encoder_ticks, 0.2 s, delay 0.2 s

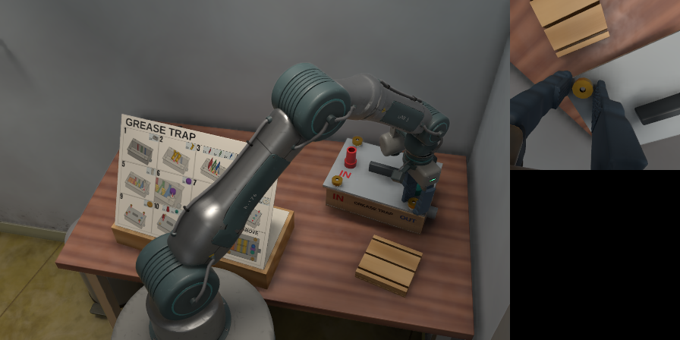R joints 69 43 87 0 50 9, 249 -583 138, 0 -1 -100, 98 20 0, 35. Torso joints 248. Base. Camera -573 -78 1197, 69 -10 -72, -20 -98 -6
2839,2533,3038,2048,2616,2148,35,248,0,0,2048

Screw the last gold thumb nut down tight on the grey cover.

2845,2515,3073,2051,2599,1557,23,248,0,0,2048
